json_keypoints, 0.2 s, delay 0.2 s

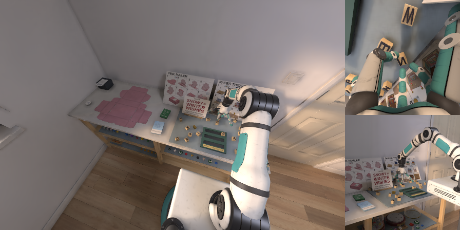R 714 4 47, 0 0 -100, 93 -37 0, 36, tips 0 -26 147, 113 -36 129, 15 21 147, -15 21 146, -113 -37 129. Base. Camera 16 210 828, 59 19 -78, 30 -95 0
{"arm": {"points": [713.8, 4.6, 167.0, 687.6, 14.5, 47.0, 739.8, -6.3, 47.0], "thumb": [0.0, -26.3, 146.9], "index": [112.8, -36.4, 129.1], "middle": [15.3, 21.4, 146.9], "ring": [-15.0, 20.9, 146.3], "little": [-112.8, -36.6, 129.0]}, "base": [0.0, 0.0, 0.000]}

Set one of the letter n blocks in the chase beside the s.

{"arm": {"points": [714.5, 4.7, 155.0, 700.0, 10.0, 35.0, 729.0, -1.5, 35.0], "thumb": [0.0, -16.2, 146.0], "index": [112.4, -36.4, 129.5], "middle": [9.4, 13.4, 146.1], "ring": [-10.8, 14.5, 146.5], "little": [-113.4, -37.1, 128.4]}}
